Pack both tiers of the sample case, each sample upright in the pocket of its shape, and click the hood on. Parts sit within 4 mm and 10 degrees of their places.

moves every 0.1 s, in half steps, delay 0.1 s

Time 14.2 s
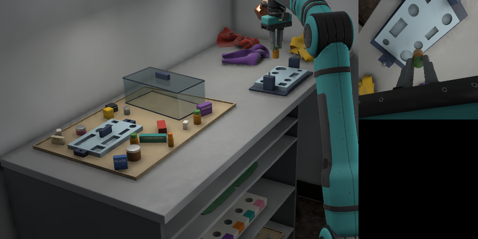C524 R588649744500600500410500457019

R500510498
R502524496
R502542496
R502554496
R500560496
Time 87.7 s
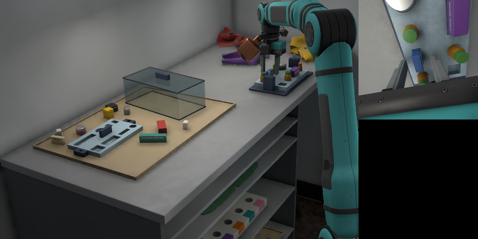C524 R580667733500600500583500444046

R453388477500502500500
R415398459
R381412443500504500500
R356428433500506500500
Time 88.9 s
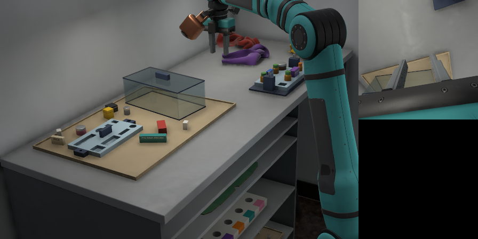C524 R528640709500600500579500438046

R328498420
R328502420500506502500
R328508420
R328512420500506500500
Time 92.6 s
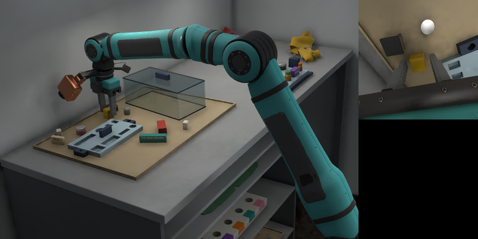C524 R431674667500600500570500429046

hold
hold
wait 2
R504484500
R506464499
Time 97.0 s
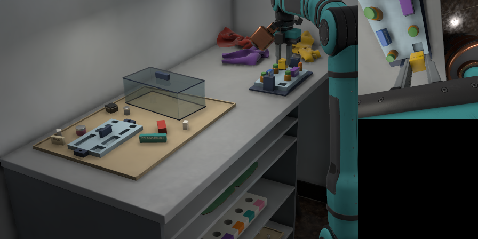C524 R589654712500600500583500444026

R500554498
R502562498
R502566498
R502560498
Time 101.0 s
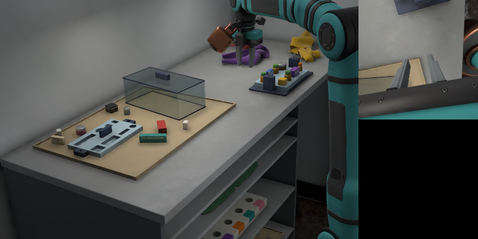C524 R546646688501600500583500444035

R339490405
R339492405
R337494405
R337498405
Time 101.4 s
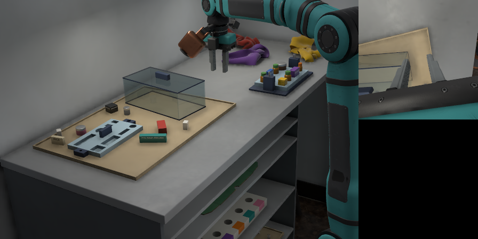C524 R525645676500600501583500444035

R337500405
R337504405
R337506405498498502500
R337510405
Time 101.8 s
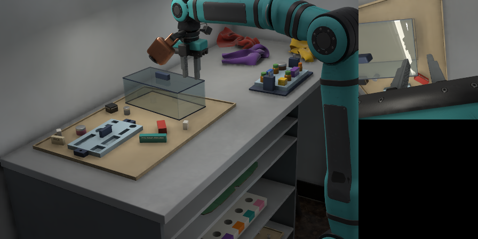C524 R501645663500600501583500444035

R337512405
R337516407
R339520407
R339524407
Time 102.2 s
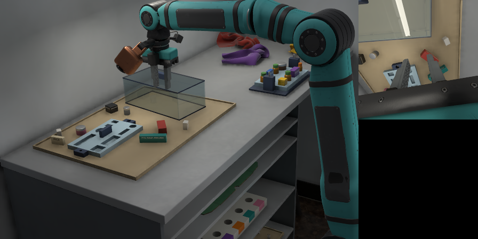C524 R474648647500600500583500445035

R341530407
R341540409500498500500
R346550412
R361562421
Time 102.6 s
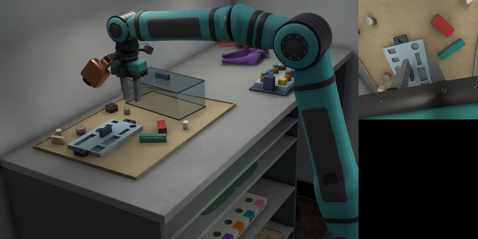C524 R450653634501600500584500445035

R384570432
R420566452
R453558471
R476538486
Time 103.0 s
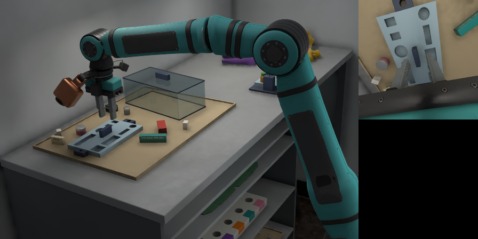C524 R436662626501600500584499445035

hold
hold
hold
R502498500
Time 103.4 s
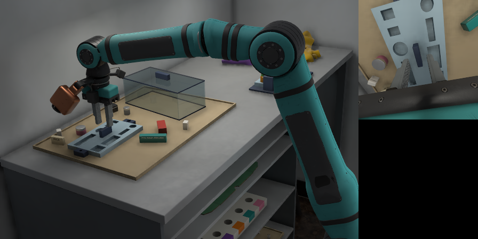C524 R434666625501600500584500445035

hold
hold
hold
R502498502
R504498502
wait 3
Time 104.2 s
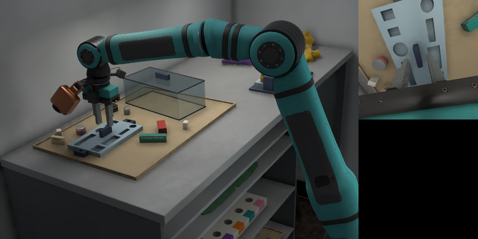C524 R434666625500600500584500445035

hold
R502512500
R502524502
R502536502
R502536500
R502528500
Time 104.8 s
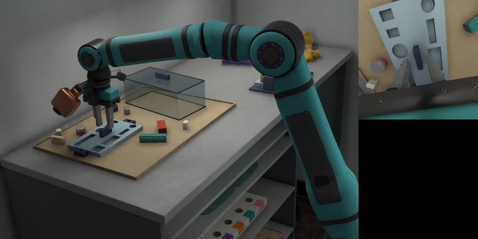C524 R434669625500600500584500445035

R502518500
R502510500
hold
hold
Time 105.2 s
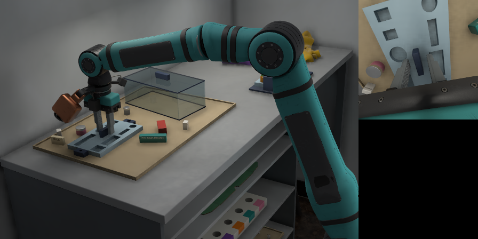C524 R434673626500600500584500445035

R502498500500500502465
hold
hold
R502498500500500500500
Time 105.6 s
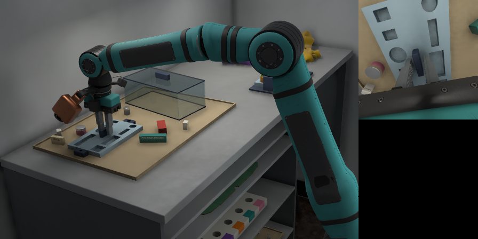C524 R434673626500600500584500445012

hold
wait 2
R502482498
R502464500
R511428505
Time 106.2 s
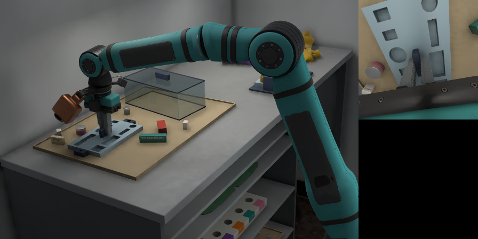C524 R434673626500600500584500445011

R526394515
R554372536
R584366555
R611376574
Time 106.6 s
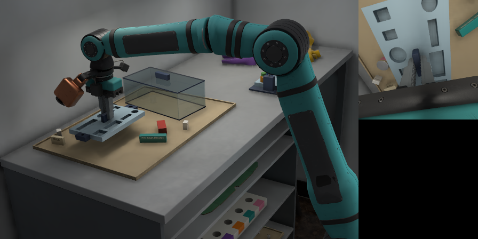C524 R440656629500600500584500446011

R630392586
R641410595
R650424600
R654438604
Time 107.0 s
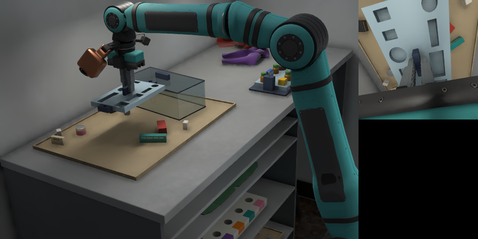C524 R459641643499600500584500446011

R656446606
R658456605
R659462607502502500500
R661468607
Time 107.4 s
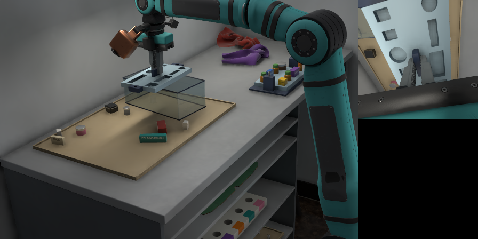C524 R482634659499600500584500446011

R663474607
R663478607500502498500
R663484609
R661490609
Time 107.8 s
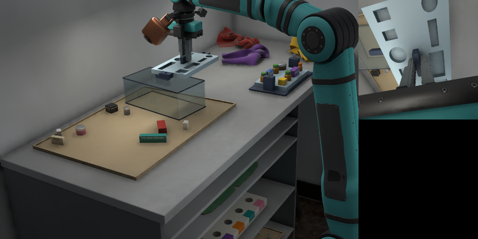C524 R503631673499600500583501445011

R663492609
R663496609
R663500609
R663506609
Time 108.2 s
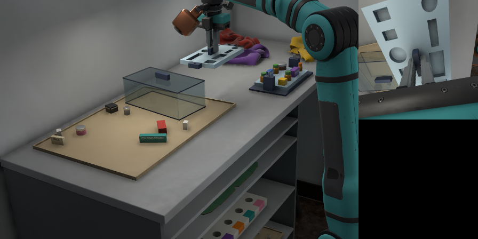C524 R530630691499600499583500445011

R663510609502502498500
R663514607
R663518607
R661524607
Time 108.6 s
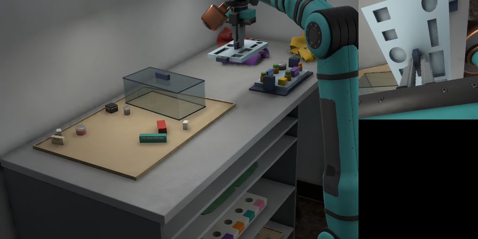C524 R551632705499600500583500444011

R661532607
R658542605
R654554602
R639568591
